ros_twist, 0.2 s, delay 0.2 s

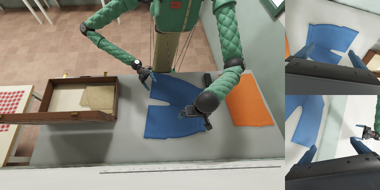R 587 -221 1011, 83 54 -16, -8 40 91, 110. L 895 -29 1185, 0 0 -100, 0 -100 0, 110. Base. Camera 1096 -283 1894, -44 -1 -90, 2 100 -2

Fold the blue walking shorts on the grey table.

right_twist: {linear: {x: -0.089, y: 0.039, z: -0.088}, angular: {x: 1.22, y: 0.82, z: -0.80}}
right_gripper: {position: 0.110}
left_twist: {linear: {x: 0.000, y: 0.000, z: 0.000}, angular: {x: 0.00, y: 0.00, z: 0.00}}
left_gripper: {position: 0.110}
cmd_vel: {linear: {x: 0.000, y: 0.000}, angular: {z: 0.00}}
